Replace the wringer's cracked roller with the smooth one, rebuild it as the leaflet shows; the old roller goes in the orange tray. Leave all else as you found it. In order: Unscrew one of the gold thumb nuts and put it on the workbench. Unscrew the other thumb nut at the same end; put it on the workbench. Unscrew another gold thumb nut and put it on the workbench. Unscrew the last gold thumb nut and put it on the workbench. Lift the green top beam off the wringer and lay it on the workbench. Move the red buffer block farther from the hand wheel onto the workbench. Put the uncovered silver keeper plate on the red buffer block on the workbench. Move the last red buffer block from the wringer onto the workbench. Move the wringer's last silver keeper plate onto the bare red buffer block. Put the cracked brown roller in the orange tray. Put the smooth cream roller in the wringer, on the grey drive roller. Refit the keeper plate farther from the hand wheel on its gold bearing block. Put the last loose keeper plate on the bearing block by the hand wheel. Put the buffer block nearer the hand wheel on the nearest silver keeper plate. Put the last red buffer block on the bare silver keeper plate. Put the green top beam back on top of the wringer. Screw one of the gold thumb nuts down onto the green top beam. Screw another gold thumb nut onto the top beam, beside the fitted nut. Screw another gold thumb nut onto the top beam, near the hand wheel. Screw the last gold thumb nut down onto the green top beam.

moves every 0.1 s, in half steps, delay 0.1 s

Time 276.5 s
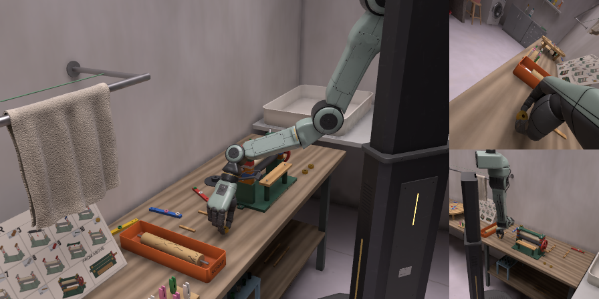C523 R491709568500600500446500416009t520536648i521576650m508553584r487548575e583619587

R506402508m500500496r500500497
R507398515m500500496r500501497
R513390524m500500496r500501497
R517384536
R527386550m500501497r500501497
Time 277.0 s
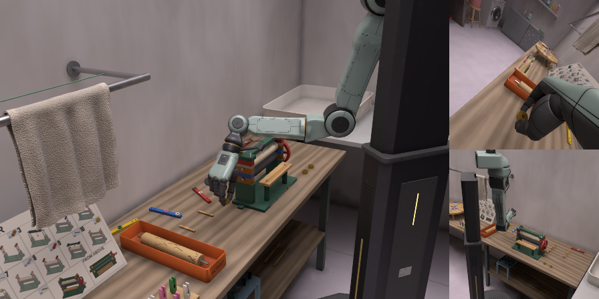C523 R494679573499600500446500416009t520536648i521575650m508553578r487549570e591622587

R535394565499502497500
R544408581
R550424594r500502499
R555444604
R558460609501500498500
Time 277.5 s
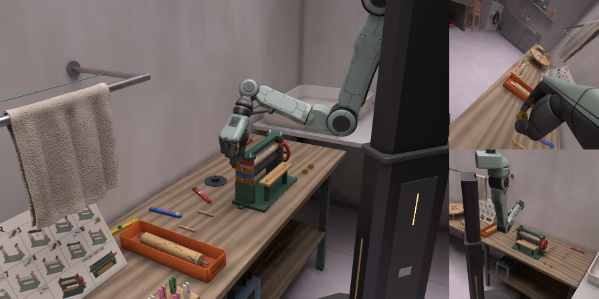C523 R505657593499600500445499416009t520536648i521575650m508554576r487551567e594622590

R556476606
R548492593
R535510565
R520520539
R509514518
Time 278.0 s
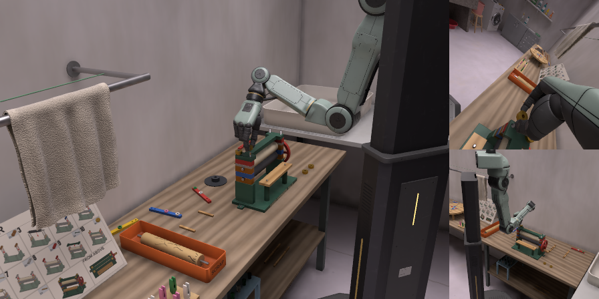C523 R517655617499600499445499416009t520536648i521575650m508554576r487552567e596622596

hold
R500500500
hold
hold
R501502498
hold
